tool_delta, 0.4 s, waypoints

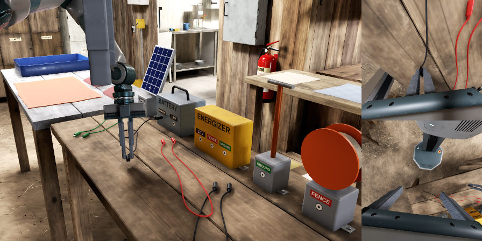R -110 89 467, 0 100 0, -15 0 99, 128. L -171 469 944, 7 94 -34, 98 0 19, 12. Base. Camera 505, 0 35 94, 100 0 0

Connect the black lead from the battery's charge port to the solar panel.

R502500499500500500500 L518500461493500480488 B500500500
